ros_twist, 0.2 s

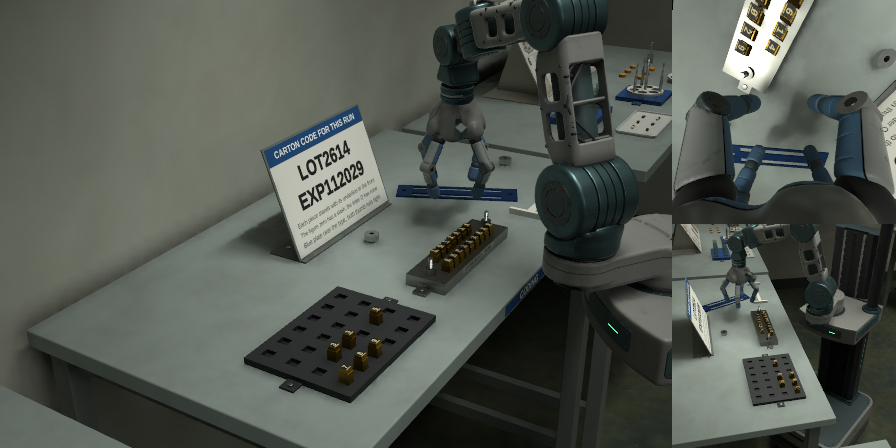R 333 -300 983, -1 -2 -100, 58 -81 2, 89, tips 0 -54 158, 54 0 158, 0 54 158, -53 0 158. Base. Camera 706 1186 1604, -9 -90 -42, -99 11 -3

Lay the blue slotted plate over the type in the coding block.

twist: {linear: {x: -0.065, y: -0.218, z: -0.011}, angular: {x: 0.07, y: -0.02, z: -0.25}}
gripper: {position: 0.080}
thumb: {thumb_x: 0.000, thumb_y: 0.016, thumb_z: -0.005}
index: {index_x: -0.033, index_y: 0.000, index_z: -0.005}
middle: {middle_x: 0.000, middle_y: -0.042, middle_z: -0.005}
ring: {ring_x: 0.032, ring_y: 0.000, ring_z: -0.005}
cmd_vel: {linear: {x: 0.000, y: 0.000}, angular: {z: 0.00}}
